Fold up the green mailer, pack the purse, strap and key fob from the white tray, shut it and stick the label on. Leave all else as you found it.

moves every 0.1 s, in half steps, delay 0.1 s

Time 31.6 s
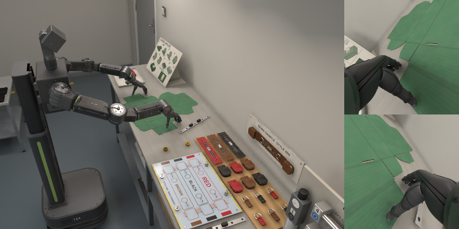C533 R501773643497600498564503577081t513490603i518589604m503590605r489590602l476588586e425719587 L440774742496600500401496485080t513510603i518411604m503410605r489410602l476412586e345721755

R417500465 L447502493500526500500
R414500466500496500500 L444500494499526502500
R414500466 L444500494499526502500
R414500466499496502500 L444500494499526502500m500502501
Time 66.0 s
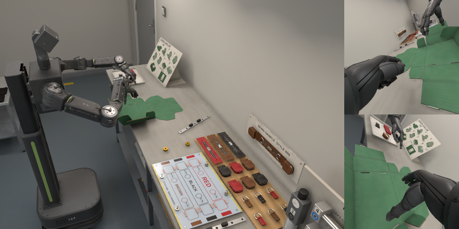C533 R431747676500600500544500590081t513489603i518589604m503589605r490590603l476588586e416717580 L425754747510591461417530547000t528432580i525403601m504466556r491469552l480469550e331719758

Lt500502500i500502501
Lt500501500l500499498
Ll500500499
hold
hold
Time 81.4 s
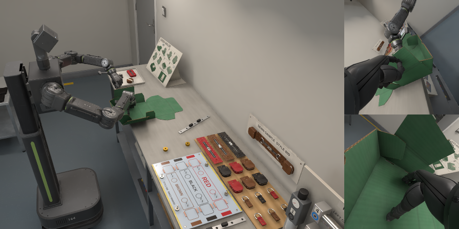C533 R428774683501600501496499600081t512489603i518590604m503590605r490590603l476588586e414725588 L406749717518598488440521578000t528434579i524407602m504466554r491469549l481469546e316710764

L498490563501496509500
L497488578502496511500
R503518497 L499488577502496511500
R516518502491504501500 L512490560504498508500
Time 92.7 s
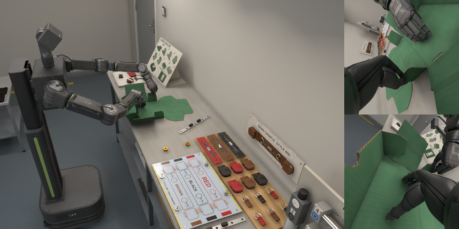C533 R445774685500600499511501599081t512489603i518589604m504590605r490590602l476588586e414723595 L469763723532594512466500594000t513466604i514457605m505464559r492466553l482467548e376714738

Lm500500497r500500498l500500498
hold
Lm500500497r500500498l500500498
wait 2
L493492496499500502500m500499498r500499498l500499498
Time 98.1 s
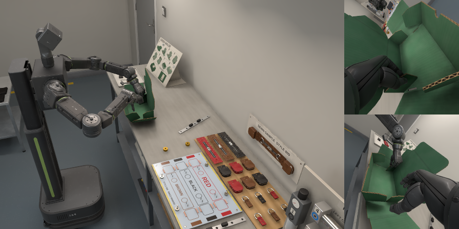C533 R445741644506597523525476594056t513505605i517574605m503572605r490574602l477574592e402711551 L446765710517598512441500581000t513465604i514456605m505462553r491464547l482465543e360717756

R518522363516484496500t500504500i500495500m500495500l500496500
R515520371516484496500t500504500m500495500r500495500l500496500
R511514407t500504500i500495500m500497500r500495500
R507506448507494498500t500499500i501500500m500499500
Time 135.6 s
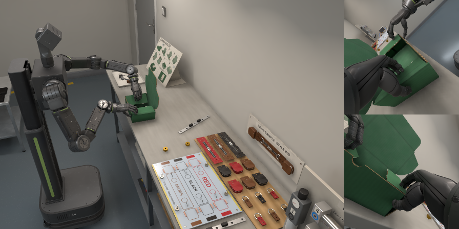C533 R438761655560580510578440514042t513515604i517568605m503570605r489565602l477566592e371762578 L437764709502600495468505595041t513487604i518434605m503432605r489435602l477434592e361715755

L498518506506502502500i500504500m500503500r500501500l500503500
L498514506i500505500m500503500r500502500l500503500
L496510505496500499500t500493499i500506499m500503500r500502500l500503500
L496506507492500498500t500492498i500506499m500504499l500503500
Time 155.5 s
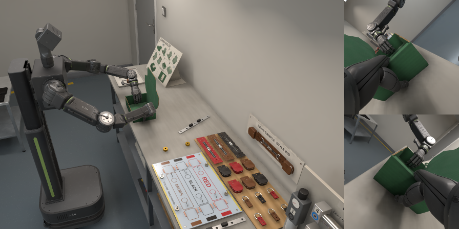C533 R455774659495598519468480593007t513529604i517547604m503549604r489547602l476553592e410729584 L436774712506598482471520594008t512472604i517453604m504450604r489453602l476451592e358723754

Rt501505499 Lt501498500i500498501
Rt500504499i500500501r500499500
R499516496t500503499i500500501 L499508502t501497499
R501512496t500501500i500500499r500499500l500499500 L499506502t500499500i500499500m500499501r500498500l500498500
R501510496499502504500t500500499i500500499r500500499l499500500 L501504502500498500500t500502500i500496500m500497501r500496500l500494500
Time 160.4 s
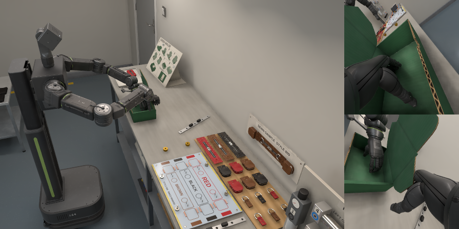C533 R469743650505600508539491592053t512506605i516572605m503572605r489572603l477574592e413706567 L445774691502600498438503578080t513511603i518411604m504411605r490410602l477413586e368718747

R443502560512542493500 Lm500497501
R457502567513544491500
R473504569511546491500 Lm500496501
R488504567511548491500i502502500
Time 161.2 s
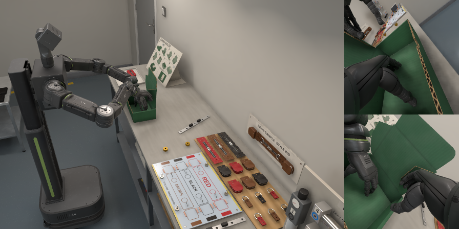C533 R458745668517598513577478559053t512506605i518572605m503571605r489572603l477574592e414712575 L445774691502600498437503578080t513510603i518411604m503411606r490410602l477413586e368718747

R530502540501534496500m501502500
R518502522m501503500
hold
R502500501m501504500
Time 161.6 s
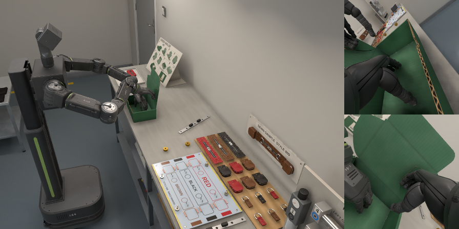C533 R462745675522597511588476542053t512506605i517572605m503570605r489572603l477574592e416715586 L445774691502600498437503578080t513510603i518411604m504410605r490410602l477413586e368718747

R495500494500498500500e501492496
R481498486498490501500t500498500i500502500m501507500r500502500l500502499 Lm500497500
R450496464498476501500m500507501
R420494445497462503500t500496500i500503500m500508500r500504500l500504499 Lt500501500
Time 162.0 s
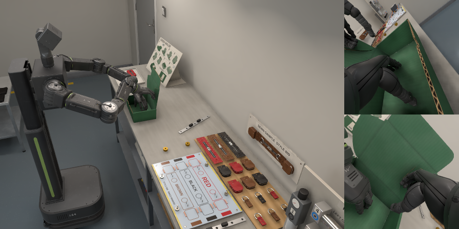C533 R461745675522597510587476542054t512506605i517573605m504572605r489573603l477574592e416714586 L445774691502600498437503578080t513510603i518411604m504410605r490410602l477413586e368718747

R402494431498454506500i500503500m500506500 Lm500498501
R403494434498454506500m500504500
R430494454
R463498477497482503500m500498500
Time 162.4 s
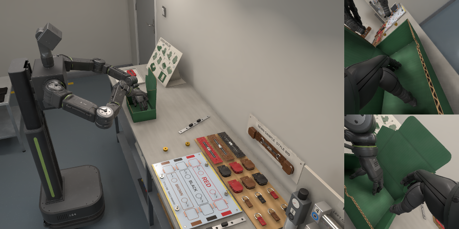C533 R448744666518597514576478560063t512503605i517576605m504580605r489576603l476578591e412713570 L445774691502600498438503578080t513511603i518411604m503410605r490410602l477413586e368718747

Rm499496500 Lm500497501
hold
hold
Rm500499500 Lt500499500
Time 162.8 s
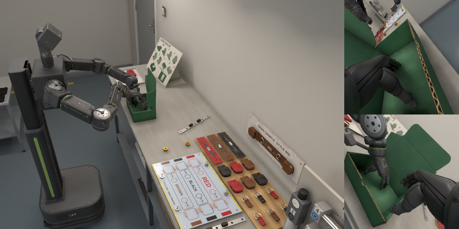C533 R443744663516598514572479566062t512502605i517576605m503578605r489577603l476578591e411712566 L445774691502600498438503578080t513511603i518411604m503410605r490410602l477413586e368718747

hold
R501500498
hold
Lt500499500
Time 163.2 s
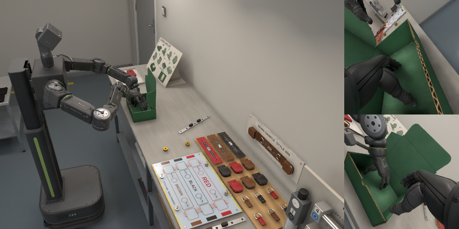C533 R443744663516598514572479567062t512502605i517576605m503577605r489577603l476578591e411712566 L445774691502600498438503578080t512511603i518411604m503410605r490410602l477413586e368718747

R501500498 Lt500498500
Lt501498501
Lt501497501
Lt501497501
Lt501496501
L500484500
L502440501t501494502i500502501m500500502r500503500l500501501
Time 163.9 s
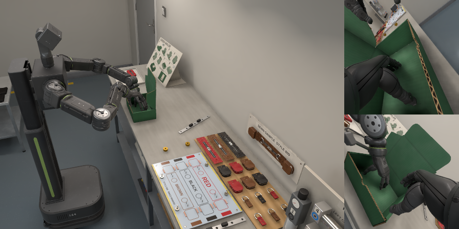C533 R443744663516598514572479567062t512502605i517576605m503577605r489577603l476578591e411712566 L445774691502600498438503578080t513509603i518411604m503410605r490410602l477413586e368718747

L502404509501502502500t500494501m500502501
Rt500499500i500501500m500501500r500501500l500501500 L491384524499506498500t499498501i500501500m500503500r500501500l499500500e490446533
R500506515498492501500t500496500i500504500m500504500r500504500l500503499e508492515 L475390551492510493500t499498500i500505501m500506499r500505500l500503502e469458549
R510518536492480506500t500499500i500501500m500501500r500501500l500501500 L461402574486512490500t499498500i500506501m500506499r500505500l500504502e446468561
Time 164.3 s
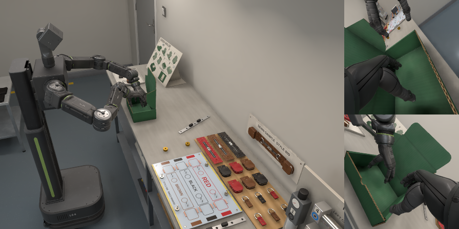C533 R444744662515598514572480567063t512502605i517577605m503577605r489577603l477578591e411712566 L445761693501600499439502579079t513504605i518413605m503411606r490412602l476414587e368712750

R518530558486470511500t501494500i500506500m500506500r500506500l500505498 L460426601488508492500i500506500m500510499r500505500l500504502
R522536567483464514500t501497500i500503500m500501500r500502500l500502499 L462448622493500496500t500497500i500505500m500505500r500505500l500503502
R523538569483462514500t500493500i500506500m500506500r500507499l500505497 L465466633498492499500i500504500m500505500r500505500
R522538567484462512500t500497500i500502500m500502500r500502499l500502499 L466476636501488502500t500498500i500505500m500505500r500505500l500503501
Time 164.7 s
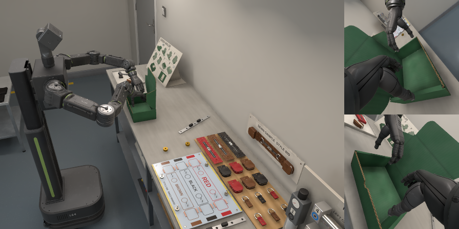C533 R446749671507599508561489579073t513497605i517582605m503581606r489582603l476582589e414710573 L439749709506600493442509581068t513501605i517421605m503420605r490419602l476418589e358708760

R518550558486468511500t500494499i500505499m500507500r500507500l500505497 L468480630503486503500t500497500r500505500l500505502
R512568543489476507500i500504499m500506500 L472482623505486504500i500504500m500505500r500505500l500505502e454484528
R507592525i500504499r500505500l500503498 L479484606505488504500i500504500m500504500r500505500l500503501e465480521
R503606511498494501500l500502499 L490486591503488503500t500498500
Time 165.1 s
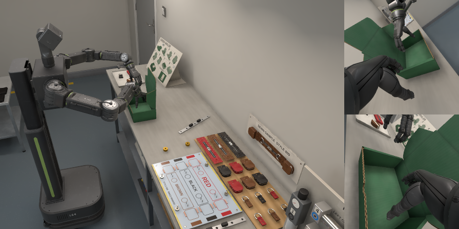C533 R449758680500600501546499589081t513491604i518588604m503588606r489589602l476586586e417711586 L435746731505600495436507576059t513498605i517426605m503426605r490425602l477425592e347706767

R500602500 L516490567501486502500t500498500
R499584498 L546492549501482502500
R499554498 L571494534502480501500t500498500
R499528498 L584494527502480501500t500498500
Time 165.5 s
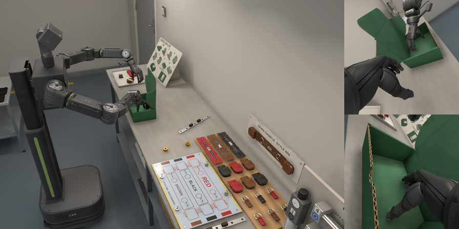C533 R450774681500600500545500589081t513490603i518589604m503589606r489590602l476588586e416718590 L438744742503600496429506571055t513496605i517428605m503428605r490428602l477426592e346704767

Rm500501500 L581496522502480499500t500500499i500501500m500501500
L572498517502482499500t500494500i500504500m500503500
L560500503t500499500i501500500m500501500
L546500480i500499500m500499500
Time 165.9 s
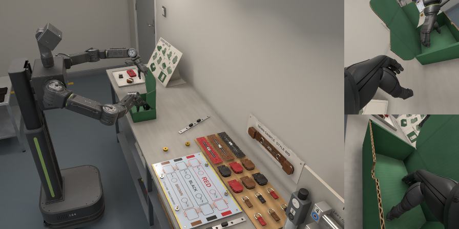C533 R450775681501600502545498589081t513490603i518589604m503590604r489590602l476588586e415720590 L450743746504600496422505563050t513493605i517430605m503429605r490428602l477426592e357703761

L539500459
L534498448500498500500m500499500
Rm500501502 L529498450
L521500458
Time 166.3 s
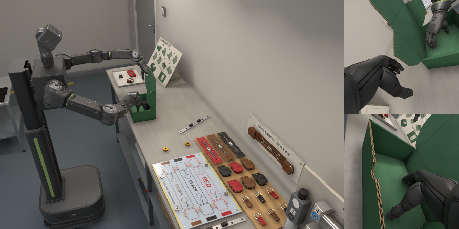C533 R450775681501600502545498589081t513489603i518589604m503589604r489590602l476588586e415720590 L457743740504600497421505561052t513493605i517428605m503428605r490428602l477426592e364703756

L507500471e504492495
L489500482501498498500e486496512
L470500489499496498500e471496529
L453500490499494498500e453502540
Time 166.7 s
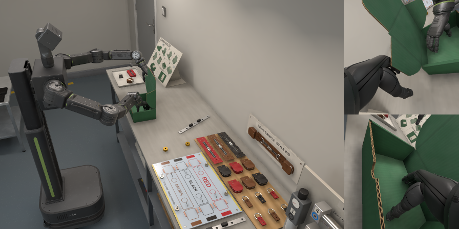C533 R450775681501600502545497589081t513489603i518589604m504589605r489590602l476588586e415720589 L458743735504600497421505561052t513493605i517428605m503428605r490428602l477426592e365703755

L441500482497492497500
L431500471497490497500
L430500456497482497500
L434500441495476494500
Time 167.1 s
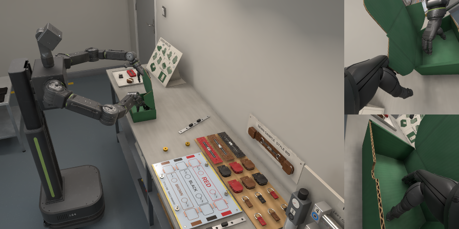C533 R450775681502600502545497589081t513489603i518589604m503589605r489590602l476588586e415720589 L448743732507600496418508557052t513493605i517428605m503428605r490428602l477426592e356703762

Rm500502501 L448502428495468494500
L466502417494462492500
L486500414493458489500
Rm500503501 L502502417494456486500i502498500
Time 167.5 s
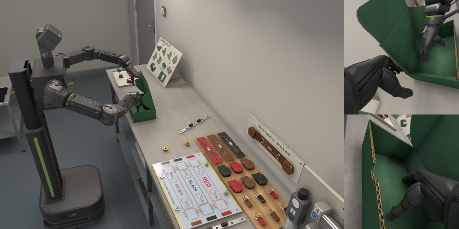C533 R450774681502600502545497589081t513489603i518589604m503588605r489590602l476588586e415720589 L440744722511599496409511540052t513493605i515430605m503428605r490428602l477426592e348702767

L516502425496454486500i502497500
L526504435498452487500i503497500
Rm500503501 L537504446500452487500i501499500e558522459
Rm500503500 L545504455499450489500m501499500
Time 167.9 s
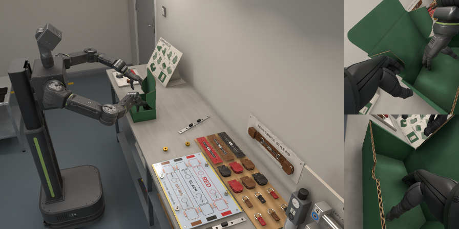C533 R450774681502600502545497589081t513490603i518589604m503589606r489590602l476588586e415720589 L442744711519598497403519514052t513493605i518428605m503429605r490428602l477426592e352705764

L554504464500450492500
L563504471502450494500m501498500
L556504479501460496500
L537502488501474496500m501497500
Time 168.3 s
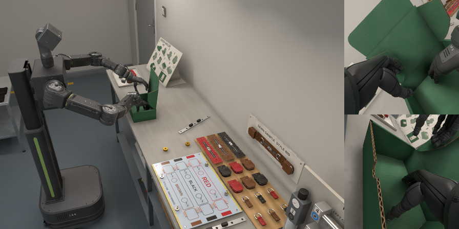C533 R450775681502600502545498589081t513490603i518589604m503590605r489590602l476588586e415720589 L451745705523597503404523487052t513493605i518428605m503430605r490428602l477426592e363709756

Lm501496500
Lr500499500
Rm501501501 L498500499502502501500m501495500
L488500499501506502500t500502500i500499500m500493500r500498500l500498500
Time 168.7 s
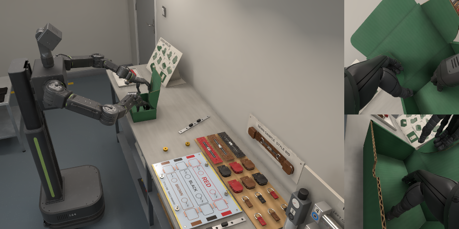C533 R450775681501600502545498589081t513490604i518589604m503591605r489590602l476588586e415720590 L454745704524597505405524479052t513493605i518428605m504430605r490427602l477426592e367710751

Rt499499499 L457498498501518502500i500498500m500492500r500498500
L422494496499530504500
L391492495499542504500t500503500i500497500m500493500r500497500l500497499e424484567
R496512499t499500500 L376492495498548506500
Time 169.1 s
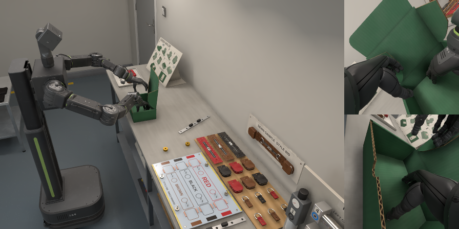C533 R450775681501600502545498589081t513490603i518589604m504591605r489590602l476588586e415720590 L446745703523597503403524490058t513495605i518426605m504423605r490425602l477426592e363710755

Rt499501500m500500501 L394482492499542496500t500505500i500495500m500493499r500496500l500494498
Rt499502500 L431464488497528482500i500497500m500496499l500497499
Rt499502500 L463450485495516469500t500506500i500495500m500499500r500495500l500496498
Rt500503501 L480442484495510461500t500504500m500502501
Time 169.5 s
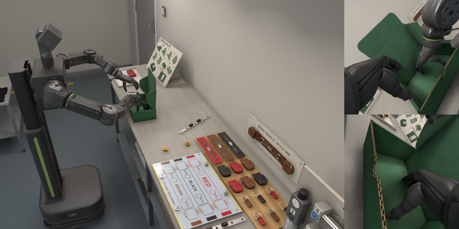C533 R450775681502600502545498589081t513490603i518589604m503591605r489590602l476588586e415720589 L431741702528596497405528510068t512500605i518421606m504416605r490421602l477420590e351707765

Rt500504501m501499501 L484440483494508458500t500505500i499495500m500499501r500494500l500495498
Rt500505502 L486440483494508457500t500502500m500499501r500497500l499496498
L486440483492508456500t500504499i500495500m500496500r500495500l499494497
Rt500505501m501498502 L488440484492508456500i500498500m500498500r500498500l499496498
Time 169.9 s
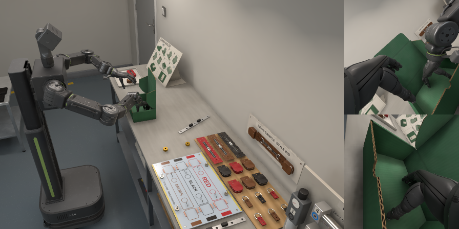C533 R450775681501600502545498589081t513491603i518589604m503591605r489590602l476588586e415720589 L429731699549587492414550513077t512505605i517416606m504416606r490416602l477418589e345709767

Rt500505501 L488442484492508456500t500505499i500496499m500495500r500495500l499495497e473516507
L488442484492508456500m500496500r500496500l499495497e479516502
Rt500503500 L491456487496506465500
Rt500501499m501497501 L494472492
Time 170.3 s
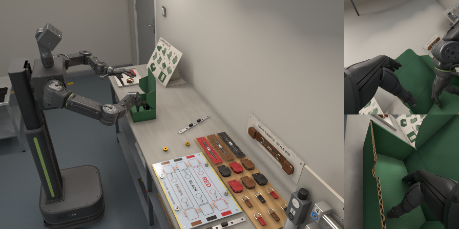C533 R450774681501600502545498589081t513493604i518589604m503591605r489590602l476588586e415720590 L428720696569572486430570514080t512510603i518412604m504411606r489410602l477415588e340712768

Rt500501500 L499488498498502491500l500497498
Rt500502500
hold
Rt500503501
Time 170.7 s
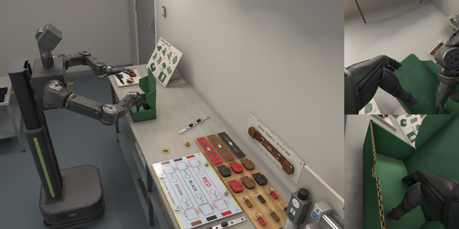C533 R450775681501600502545498589081t513492603i518589604m503590605r489590602l476588586e415720590 L428718695573567485434574514080t512510603i517411604m504411606r489410602l477415587e339713769

Rm501497502
hold
L502502501
L501502502
Rm501496501
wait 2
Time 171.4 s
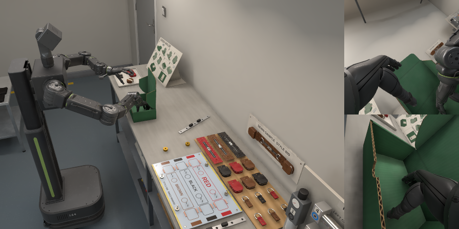C533 R450775681501600502545498589081t513492603i518589604m503590605r489590602l476588586e415720590 L428718696573567485434574514080t512510603i517411604m504411606r489410602l477414587e339713769

Rt500502500
Rm501496502
hold
hold
Rt500502501m501495502
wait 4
Rt500502500
hold
Rm501495502
hold
Rt501502501
hold
Rm501494502
Rt501502500
hold
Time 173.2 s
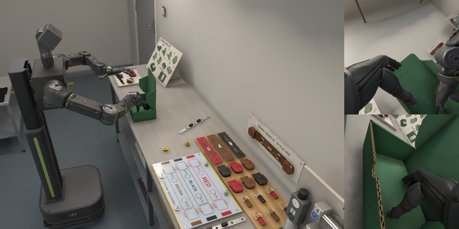C533 R450774681501600502545498589081t513492603i518589604m503590605r489590602l476588586e415720590 L428718696573567485434574514080t512510603i517411604m504411606r489410602l477413586e339713769

L523494501499500496500
L565482507498500487500
L601472511495500482500
Rm501494501 L619466512496502478500
L617468514496502478500e558514467
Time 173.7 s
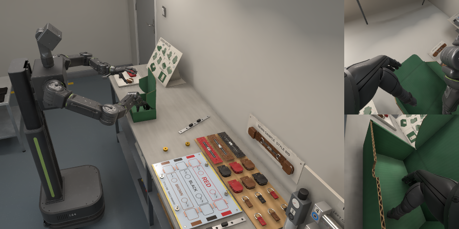C533 R450774681502600502545498589081t513492603i518589604m503590605r489590602l476588586e415720590 L436716696576563484438578513080t512510603i517411604m504411606r489410602l477413586e343714767

Rt500502501 L611474514496500480500
L605486519496500484500
L604498522498500487500
L591512525499500489500
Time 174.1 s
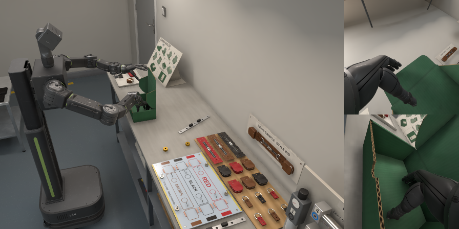C533 R450775681501600502545498589081t513492603i518589604m503590605r489590602l476588586e415720590 L455711699582554482447584512080t512510603i517411604m504411606r489410602l477413586e352717761

Rt500502500 L569526520
L542530513
Rm500494502 L519528506
L506524502
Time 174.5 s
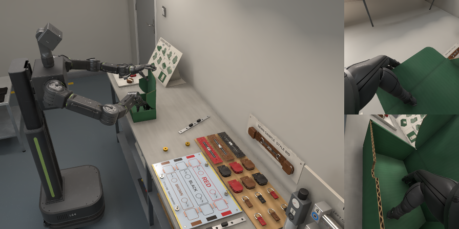C533 R450775681501600502545498589081t513492603i518589604m503590605r489590602l476588586e415720590 L467714702584551481451586511080t512510603i517411604m504411606r489410602l477413586e357721755

L500520500
L496518499
L494516498i500505502
Rt501502501m501493503 L488514497i500507503e493506502
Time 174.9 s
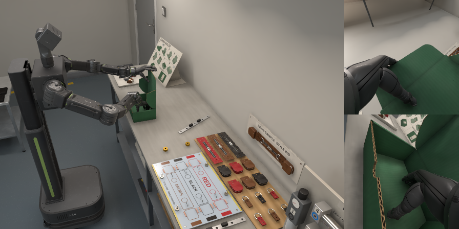C533 R450775681501600501545498589081t513493603i518589604m503591605r489590602l476588586e415720590 L468716702585550482451587512080t512510603i518406602m504411606r489410602l477412585e357723754

L483514493i500508503e488508505
Rm502492502 L476514491i500509504l500501501e483510508
Rm502492502 L466514488i500510504e479514508
Rt501501500 L456514485i500511504e474514511
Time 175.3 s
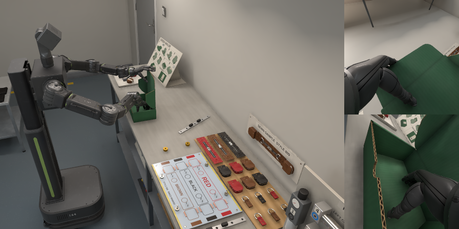C533 R450774681502600502545498589081t513493604i518589604m503591606r489590602l476588586e415720590 L465716701585550482451586512080t512510603i518406602m504411606r489410602l477411585e356723755

L451516483i500512504e471514512
Rt501501500 L449522483i500513504l500502501e470518510
L451532483e469524507
Rm502492501 L455542484i500510503e468530503
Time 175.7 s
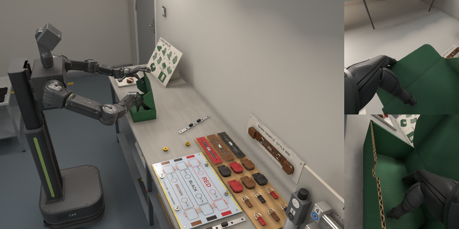C533 R450774681502600502545498589081t513493603i518589604m503590606r489590602l476588586e415720590 L457717699585550482451587511080t512510603i518410604m504411606r489410602l477412585e352725758

L456550485l500503502e466534500
Rm502491501 L460560486499500504500l499502501e466532500
L464566487500500508500i499511504l500503502
L469564491500500513500l499500500
